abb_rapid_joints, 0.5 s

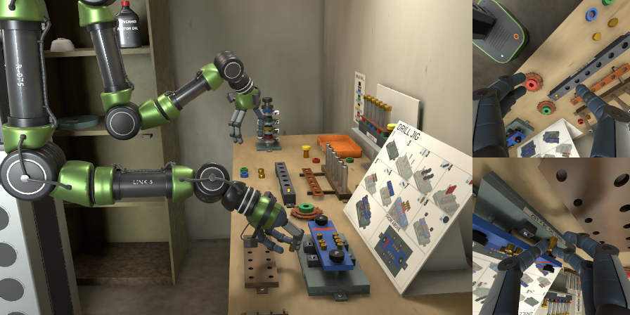R joints -6 -13 99 -33 -28 -105, 540 -166 61, 51 29 -81, -75 60 -26, 11, tips 0 -11 146, 12 27 147, -12 6 144. L joints 5 -1 121 -21 -86 -151, 482 297 201, 0 0 -100, 77 64 0, 78, tips 0 48 146, 12 -47 147, -12 -47 147. Torso joints 766. Base. Camera 410 -1038 531, 2 96 -29, 100 -3 -4
T_ROB_R: MoveAbsJ [-6.3,-12.7,98.8,-33.5,-28.1,-105.4], vmax, fine, tool0;
T_ROB_R: g_MoveTo 11.1;
T_ROB_R: Set_thumb [0.0,-11.4,145.7];
T_ROB_R: Set_index [11.5,27.3,146.6];
T_ROB_R: Set_middle [-11.5,6.3,143.9];
T_ROB_L: MoveAbsJ [5.2,-0.9,121.5,-21.3,-86.0,-150.5], vmax, fine, tool0;
T_ROB_L: g_MoveTo 78.2;
T_ROB_L: Set_thumb [0.0,48.1,145.7];
T_ROB_L: Set_index [11.5,-47.3,146.6];
T_ROB_L: Set_middle [-11.5,-47.1,146.5];
Set_torso [766.2];
Set_base [0.0,0.0,0.0];

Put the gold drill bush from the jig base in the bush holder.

T_ROB_R: MoveAbsJ [-9.6,-1.0,99.7,-30.5,-79.4,-125.2], vmax, fine, tool0;
T_ROB_R: g_MoveTo 0.0;
T_ROB_R: Set_thumb [0.0,-4.4,143.5];
T_ROB_R: Set_index [11.5,27.7,146.6];
T_ROB_R: Set_middle [-11.5,-5.0,138.8];
T_ROB_L: g_MoveTo 78.8;
T_ROB_L: Set_thumb [0.0,48.0,145.8];
T_ROB_L: Set_middle [-11.5,-47.5,146.5];
Set_base [-0.1,0.1,0.0];
